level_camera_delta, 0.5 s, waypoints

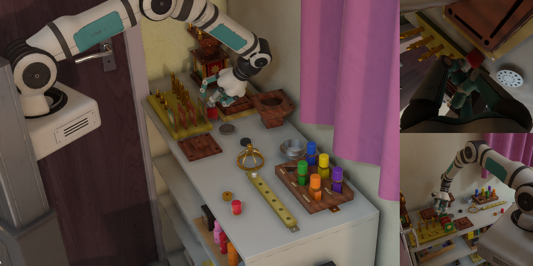R -34 1051 1753, -56 79 25, -15 21 -97, 14, tips 0 -13 146, -22 7 87, -9 -14 111, -8 13 148, -39 -13 146. Base. Camera 1115, -4 55 83, 100 8 0

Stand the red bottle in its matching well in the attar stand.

R501494500500500500486t500506497i501499506m498498493r505492496l500500500
